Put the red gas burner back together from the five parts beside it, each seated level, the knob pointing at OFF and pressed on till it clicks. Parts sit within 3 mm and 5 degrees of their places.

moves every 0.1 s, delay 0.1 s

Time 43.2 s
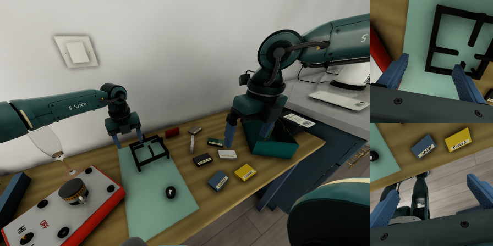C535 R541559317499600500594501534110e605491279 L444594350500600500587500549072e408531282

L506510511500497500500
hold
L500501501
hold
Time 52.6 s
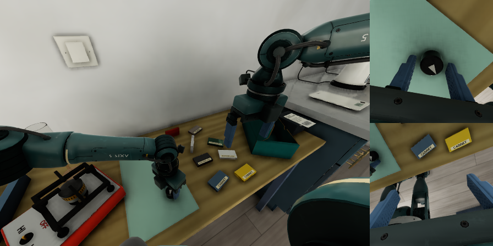C535 R541559317499600500594501534110e605491279 L486619312500600500576500435049e419542287

hold
hold
L500500500500500499460
L500500500500500499460
L500500500500500500460
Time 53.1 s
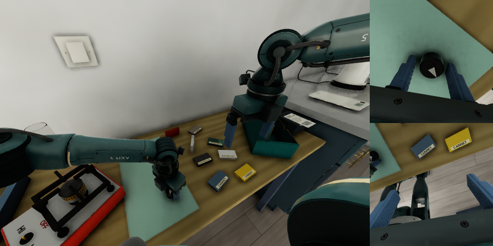C535 R541559317499600500594501534110e605491279 L486620312500600500576500435046e418542287

L500500500500500500463
hold
hold
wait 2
L500490500
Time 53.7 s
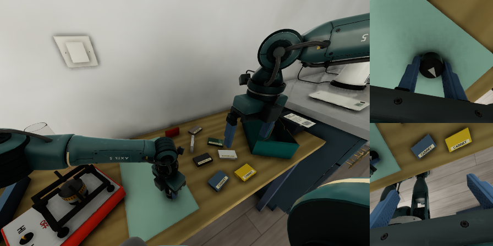C535 R541559317499600500594501534110e605491279 L486620312501600500576500435035e418542287

L500480499500499500500
L496469498501493500500
L490464496500486500500
L480462492500477500500e479473489
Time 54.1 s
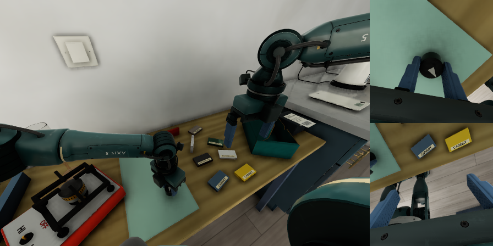C535 R541559317499600500594501534110e605491279 L486613312501600501578500438035e416538287

L471465488499471500500
L465469485499468500500
L462473484499468500500
L460476484500467500500
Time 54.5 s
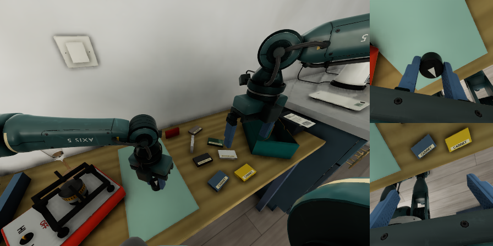C535 R541559317499600500594501534110e605491279 L475598307501600501596500472035e405528280

L458480483500467500500
L456482482499467500500
L457484482499468500500e469489463
L456485482499467500500e470490459
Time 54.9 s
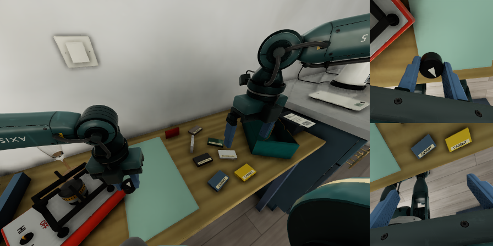C535 R541559317499600500594501534110e605491279 L457589300501600501598499520035e389523267

L455487482499467500500
L454490481499467500500
L455492482500468501500
L454493481500467501500
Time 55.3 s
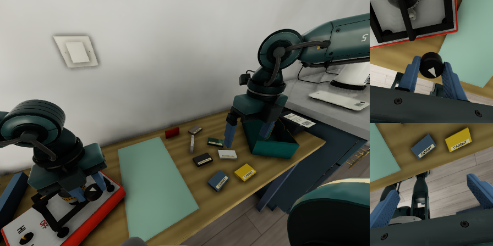C535 R541559317499600500594501534110e605491279 L436583291501600501574499567035e374522243

L454494481500467500500e483507451
L453497481500467500500e486509450
L454500482499468500500
L455504482499468500500
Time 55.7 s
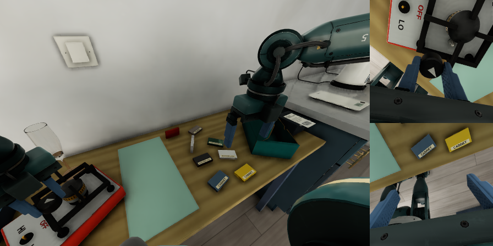C535 R541559317499600500594501534110e605491279 L419581285501600501539499592035e369524227

L456509483499467500500
L464518486500467500500
L475525490500469500500
L487524495500476501500
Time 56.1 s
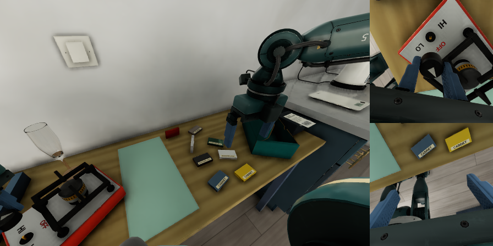C535 R541559317499600500594501534110e605491279 L401585278501600501492499600035e367532210

L496519499500484501500
L500511500500492500500
hold
hold
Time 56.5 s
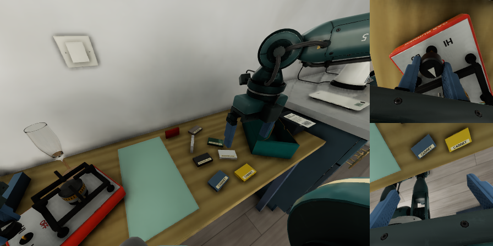C535 R541559317499600500594501534110e605491279 L398593276500600501467499594035e366535207

hold
L500509501
L500519501
L500522501
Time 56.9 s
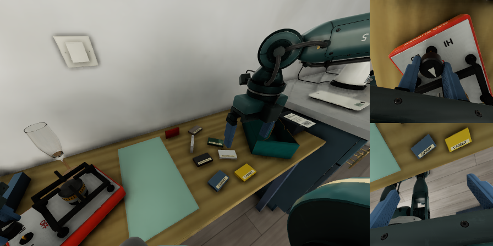C535 R541559317499600500594501534110e605491279 L398595276501600501467500594035e366536207

L500517501
L500513500
L501511500
L500511500e501498504
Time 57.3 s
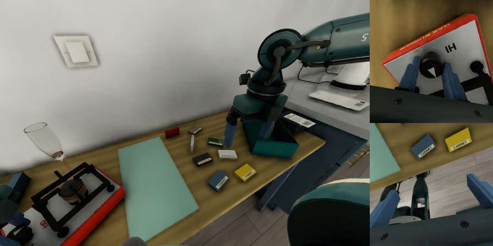C535 R541559317499600500594501534110e605491279 L398602276501600501467500594035e366537208

L500512500
L500512500
L500516500
L500519500
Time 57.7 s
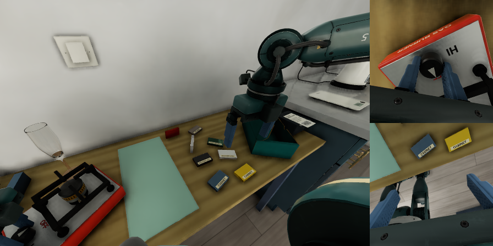C535 R541559317499600501594501534110e604491279 L397605277500600501467499594035e366536209

L499521500
L499519500
L499515500
L499509500
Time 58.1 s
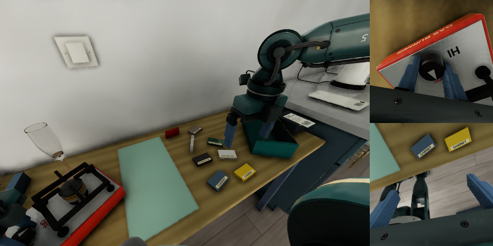C535 R541559317499600501594501534110e604491280 L397607277500600501468500595035e366537210

L499504500
L499503500
hold
hold
